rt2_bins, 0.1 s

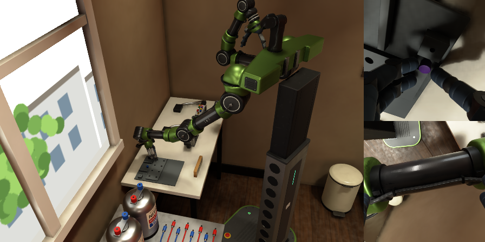R 276 -196 1551, 0 0 -100, 100 0 0, 126, tips 0 -75 146, 12 74 147, -12 74 147. L 620 337 878, -31 -11 -94, 69 -71 -15, 15, tips 0 16 146, 12 -15 146, -12 -16 147. Base. Camera -663 1274 2261, 60 -56 -58, -71 -70 -5

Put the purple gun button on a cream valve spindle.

0 128 128 128 128 128 128 0 128 128 128 128 128 128 128 128 128 128 128 128 128 128 128 229 128 126 128 128 129 128 128 130 128 128 128 128
